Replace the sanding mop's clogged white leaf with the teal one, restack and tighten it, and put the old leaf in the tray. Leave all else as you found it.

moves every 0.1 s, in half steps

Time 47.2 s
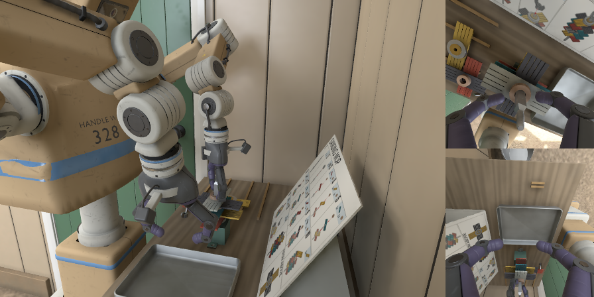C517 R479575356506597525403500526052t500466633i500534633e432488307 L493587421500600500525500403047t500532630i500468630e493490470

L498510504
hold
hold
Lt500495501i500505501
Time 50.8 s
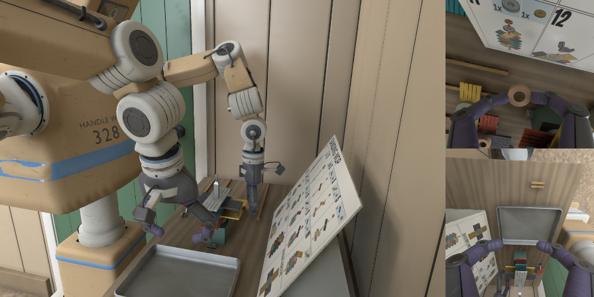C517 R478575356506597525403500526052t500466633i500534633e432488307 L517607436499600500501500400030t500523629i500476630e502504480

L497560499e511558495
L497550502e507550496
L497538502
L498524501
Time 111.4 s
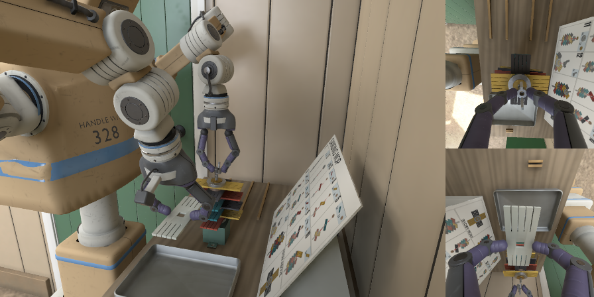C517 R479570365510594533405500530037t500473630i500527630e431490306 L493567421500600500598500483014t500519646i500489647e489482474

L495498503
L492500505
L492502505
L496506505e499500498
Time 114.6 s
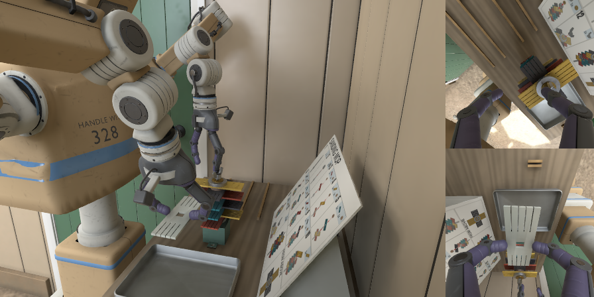C517 R478570365511594533405500530037t500473630i500527630e431490306 L487569434500600499565500424066t500545645i500463646e489477485

L544500465502472499500t500504500
L517500444502472499500
L483498440500474500500t500502501
L455496455499476498500t500501501e484502456
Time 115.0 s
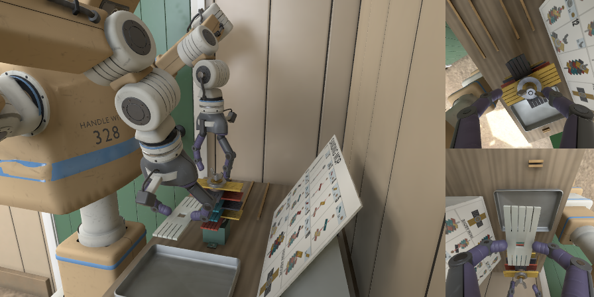C517 R479570365510594533405500530037t500473630i500527630e431490306 L489570423499600500578501437070t500549645i500462646e488479476

L439498479499476498500t500499501e487498475
L443498510499474498500t500496501
L455498538500474500500t500492501
L485498555500474500500t500489500
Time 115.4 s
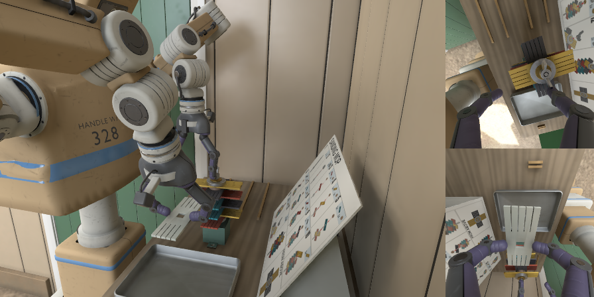C517 R478570364511594533405500530037t500473630i500527630e431490306 L478570422500600499586499450076t500555646i500462646e487479475

L516500566503470501500t500485500
L551502558504464500500t500485500
L561500518498468501500
L547500473500470500500t500499500
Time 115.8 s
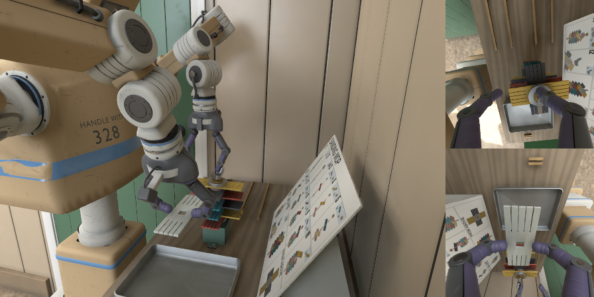C517 R479570367510594532405500530037t500473630i500527630e432489307 L488570430500600499595500468057t500535646i500462646e490480482

L522498441502472499500t500503500
L493498433502474499500t500505500
L469498444499474498500t500506500
L451498472497476499500t500505500
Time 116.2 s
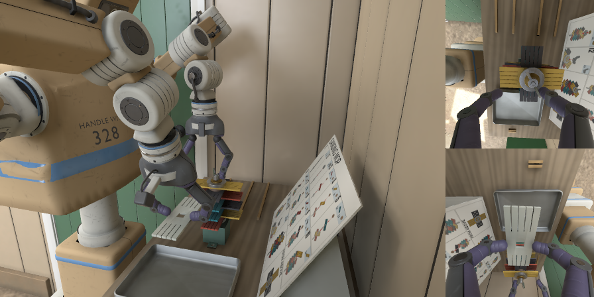C517 R479570365510594533405500530037t500473630i500527630e431490306 L485570417500600500599500487064t500543646i500462646e488482470

L442498499497476499500
L453498527500476500500
L475498547500474500500
L508498550500474500500t500497500e519498540
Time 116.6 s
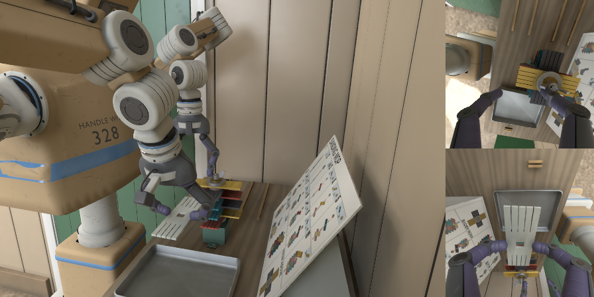C517 R479570365510594533405500530037t500473630i500527630e431490306 L478570421501600499600499504065t500544646i500462646e489482472

L533498541500474500500t500498500e516500537
L551498513501474502500e510506512
L557500485501474502500e503512486
L540500455500474500500e490512459
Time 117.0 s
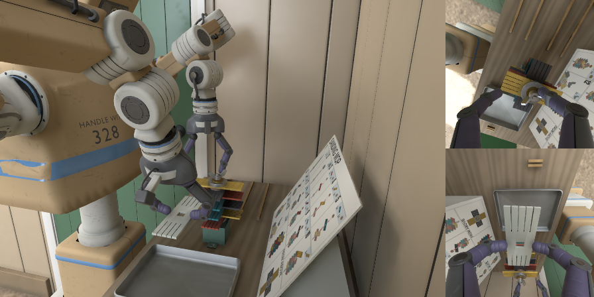C517 R479570365510594533405500530037t500473630i500527630e431490306 L487570423500600500598500520061t500540646i500462646e491483475

L514500439499474498500t500503500
L482498442499476498500t500503501
L458496460499476498500t500502500
L449496490499476498500e488496484
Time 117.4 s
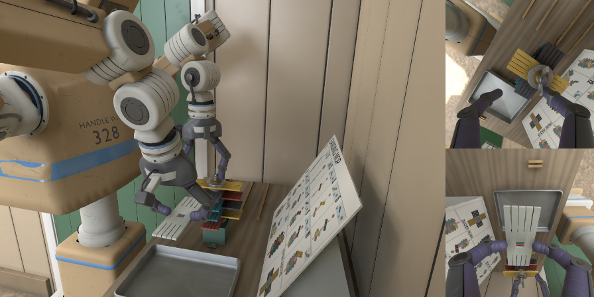C517 R479570365510594533405500530037t500473630i500527630e431490306 L486570412500600501593500537067t500546646i500462646e487485465

L451498517497476499500t500498500e495486508
L472498542498476501500t500496500
L497498554501474502500
L528500548501472502500t500497500
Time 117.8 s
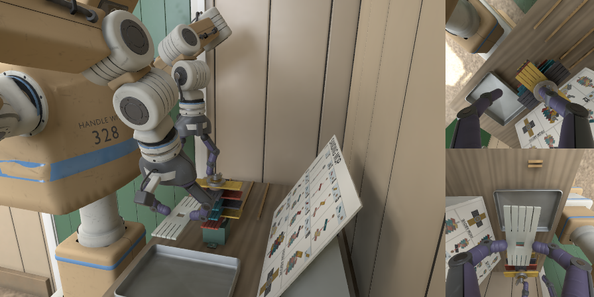C517 R479570365510594533405500530037t500473630i500527630e431490306 L480570418501600500584500555061t500540646i500462646e488483469

L552500526501474502500
L561500495500474500500t500503500
L552498474500476500500t500504500
L533500493500484500500
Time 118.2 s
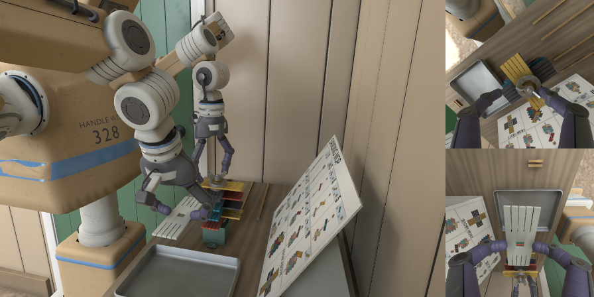C517 R479570365510594533405500530037t500473630i500527630e431490306 L492571417500600500573500569064t500542646i500462646e490485470

L516500525t500503500
L504500533499500498500t500500501
Lt500496500
Lt500495500
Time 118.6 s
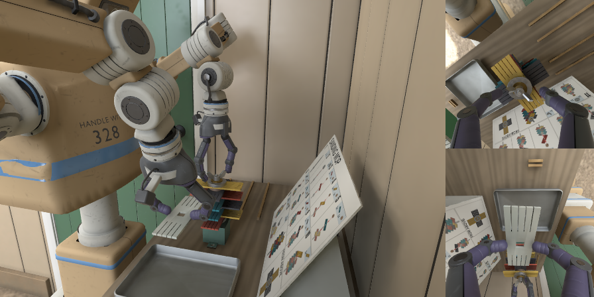C517 R479570365510594533405500530037t500473630i500527630e431490306 L493571421500600500572500569062t500541646i500462646e492485474

hold
hold
hold
L499498503500468500500e493492497
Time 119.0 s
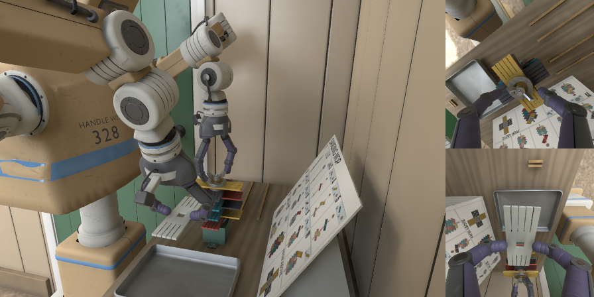C517 R479570365510594533405500530037t500473630i500527630e431490306 L493571421500600500571500570060t500539646i500462646e492485474

L499498503500440500500
L497496502500450500500
L498496504500480500500
hold
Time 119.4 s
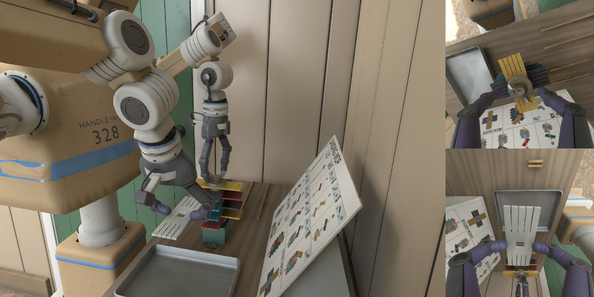C517 R479570365510594533405500530037t500473630i500527630e431490306 L493571421500600500549500587060t500539646i500462646e491485473

hold
Lt500494500i500506500
L498500501499504498500t500488500i500512500
L498500501499508498500t500488500i500512500
L498500504500510500500t500488500i500512500e497496499
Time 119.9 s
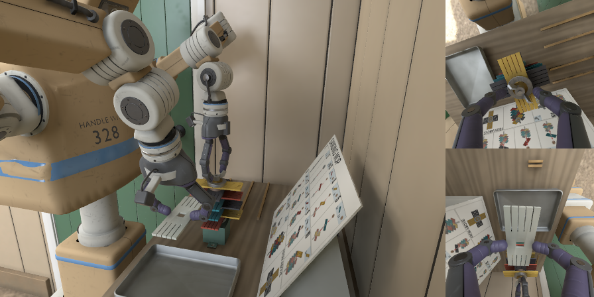C517 R479570365510594533405500530037t500473630i500527630e431490306 L493571421501600500551500586040t500529646i500472647e491485473

L498498504500516500500t500497499i500503499e496494500
L498498504500526500500t500494498i500509498
L497498502498550501500t500498500i500502500
L499498503500572500500t500495499i500507499
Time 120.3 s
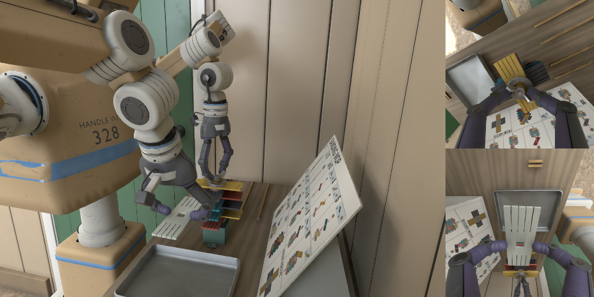C517 R479570365510594533405500530037t500473630i500527630e431490306 L493571421500600500567500574025t500521645i500480646e490484474

L499498503500586500500t500498501i500501501
L498498504500588500500t500498499i500504499e486482497
L498496504500588500500t500494498i500510497
L497496502500588500500t500490496i500516494
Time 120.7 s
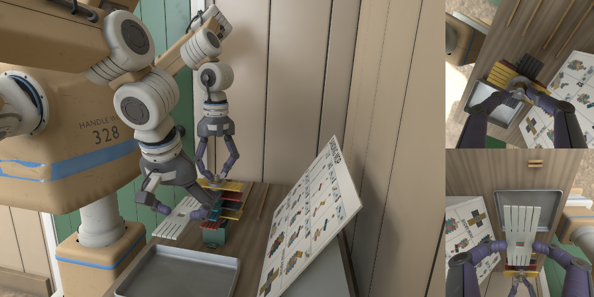C517 R479570365510594533405500530037t500473630i500527630e431490306 L493571421500600500598500522020t500519645i500482646e488480473

L498498501500588500500t500492498i500513496
L499498503498590501500t500499500i500502500
L499498503498590501500t500501501i500497502
L498498504499588498500i500497502
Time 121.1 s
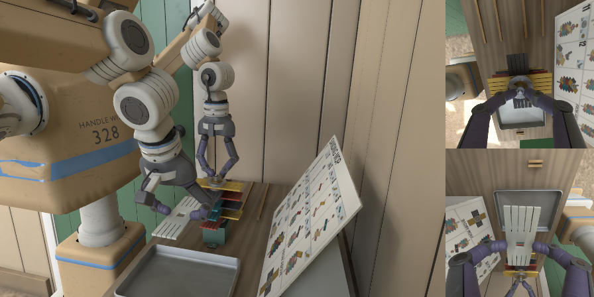C517 R479570365510594533405500530037t500473630i500527630e431490306 L493571421499600500591501460012t500516644i500487644e486478473

L498498504499580498500e484486494
L498500504500578500500t500499500i500501500
L498498501500574500500i500501500
L498498501500574500500t500500501i500499500
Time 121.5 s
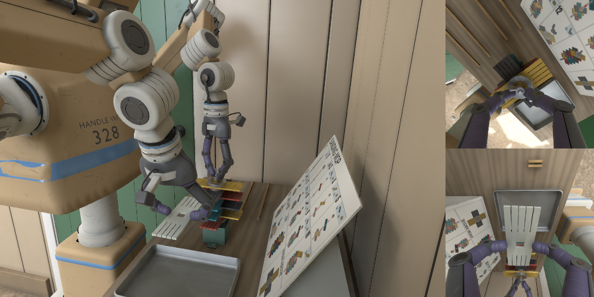C517 R479570365510594533405500530037t500473630i500527630e431490306 L493571421500600500557501418015t500516645i500485646e483475472

L497498502500574500500
L497498502498574501500t500501500
L497500502498574501500t500501500i500499500
L498500504500572500500
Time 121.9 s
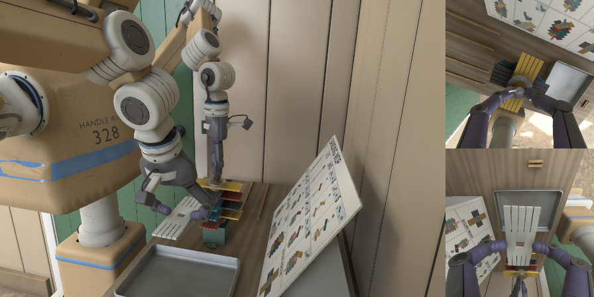C517 R479570365510594533405500530037t500473630i500527630e431490306 L493571421499600500509500400019t500518645i500482646e480473471

L498498504500500500500t500501500
hold
hold
hold
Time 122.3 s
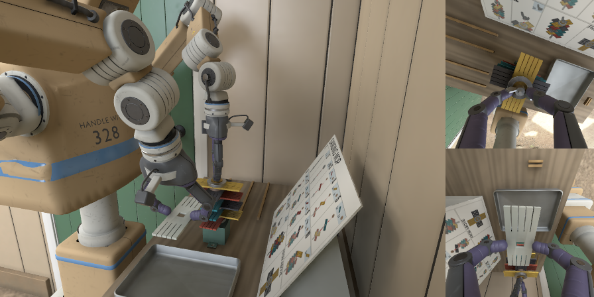C517 R479570365510594533405500530037t500473630i500527630e431490306 L494571421499600500510500401023t500519646i500480647e481474471

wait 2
Lt500502501i500501500
Lt500510501i500493500
Lt500517500i500485500
Lt500517500i500483500
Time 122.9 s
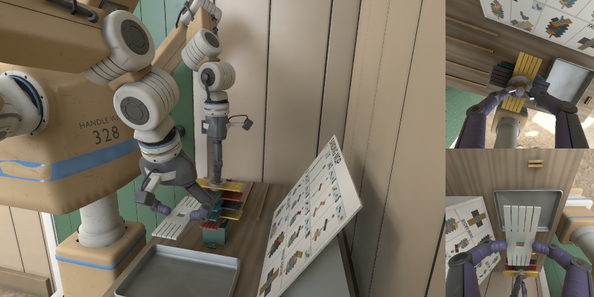C517 R479570365510594533405500530037t500473630i500527630e431490306 L493571421499600500509500400032t500525646i500477647e481474471

Lt500511500i500487500
L499498503t500504500i500494500
hold
hold
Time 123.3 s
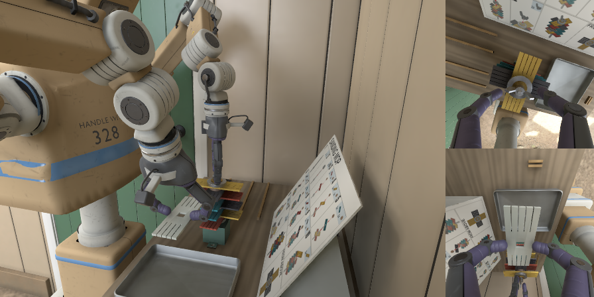C517 R479570365510594533405500530037t500473630i500527630e431490306 L493571421499600500509500400060t500539646i500462647e481474471

R497508507 L498486504
R496524512 L498470504
R493546519500498500500 L499456506499500498500
R492566524 L499452510
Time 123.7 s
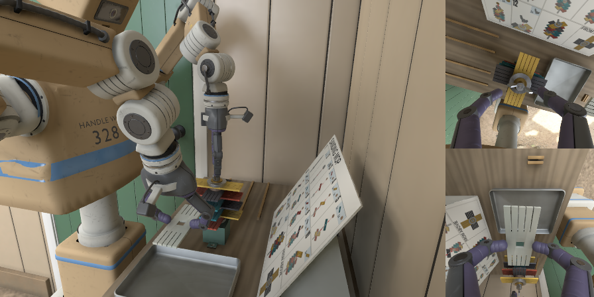C517 R478577368510594533404500529037t500473630i500527630e434492307 L493565421500600500509500400060t500539646i500462647e479471473

R492580529500498500500 L502458525
R490586530500498500500 L506470543
R490582530499498498500e544544517 L510482565
R490578530501498497500 L513486584
